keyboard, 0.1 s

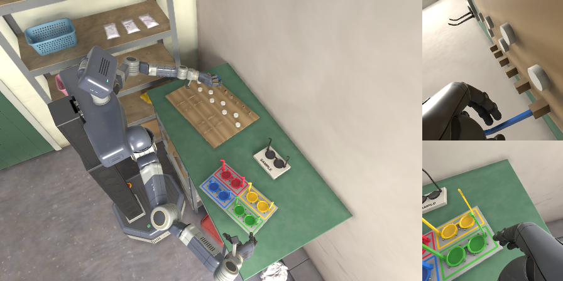R 117 1149 282, -22 67 71, 96 26 5, 96, tips 15 -12 123, 21 106 124, 4 106 125, -13 107 122, -28 104 102. L 50 1178 1250, 84 22 49, -51 0 86, 19, tips 15 -30 124, 24 -64 125, 6 -64 125, -10 -40 66, -21 -39 60. Base. Camera 1274, 0 83 55, 100 0 0

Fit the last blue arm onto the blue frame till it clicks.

L> x4 thumb 0 -3 0 index 0 4 0 middle 0 3 0
